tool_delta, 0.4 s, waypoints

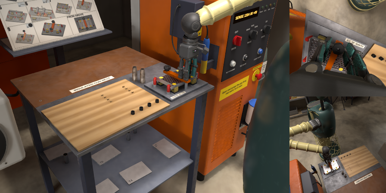R 190 557 1126, 0 100 0, -70 0 -71, 46. Camera 646, 0 52 86, 100 1 0

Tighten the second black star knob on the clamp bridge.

R500501500500500430460
